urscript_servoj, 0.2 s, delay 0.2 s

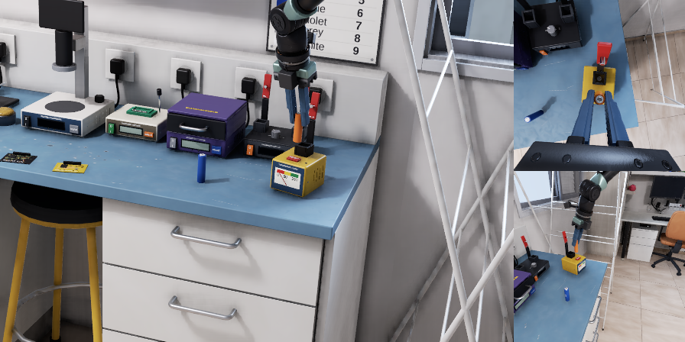R joints 18 71 -129 94 41 -47 -105, 424 212 167, 28 16 -95, 50 -86 0, 16. Torso joints 876. Camera -510 -1247 726, 46 81 -37, 88 -47 7
servoj([0.3195, 1.2416, -2.2575, 1.6359, 0.7148, -0.8275, -1.8352])
rq_move(203)
set_torso([0.876])

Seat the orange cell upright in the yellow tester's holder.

servoj([0.3135, 1.2411, -2.2531, 1.6238, 0.7193, -0.8216, -1.8405])
rq_move(255)
